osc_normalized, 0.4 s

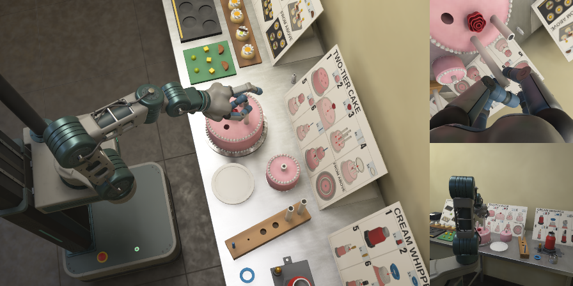R 609 8 1039, 74 12 -67, 66 9 75, 14, tips 0 28 121, 16 0 162, 0 62 157, -16 0 161. Base. Camera 471 -631 2286, 2 40 -92, 97 -21 -7

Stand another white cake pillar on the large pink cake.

[-0.002, -0.008, -0.002, 0.014, -0.005, -0.002, 0.82, 0.000, 0.000, 0.000, 0.000, 0.000, 0.000, 0.000, 0.000, 0.000, 0.000, 0.000, 0.000, 0.000, 0.000, 0.000]
